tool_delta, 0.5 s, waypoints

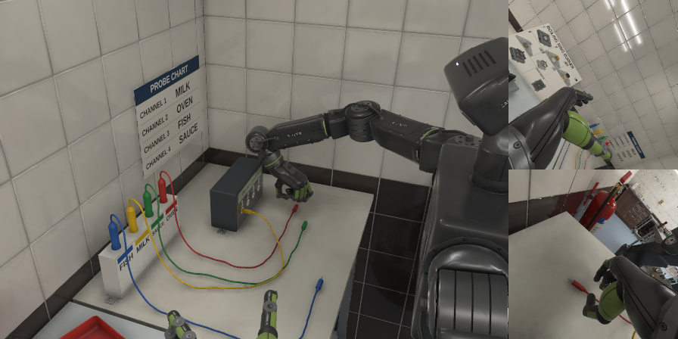R 118 758 1185, 0 100 -1, 95 0 -30, 14, tips 17 26 106, 17 68 108, 7 43 74, -10 40 66, -21 39 60. L -34 419 414, -24 -13 96, 97 -11 22, 96, tips 15 12 123, 21 -106 124, 4 -106 125, -13 -107 122, -28 -104 102. Base. Camera 797, 0 48 88, 100 -1 0

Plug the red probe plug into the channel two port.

R506506545498501506501t500499500i500500500m500500500r500500500l500500500 L500500500 B500500500
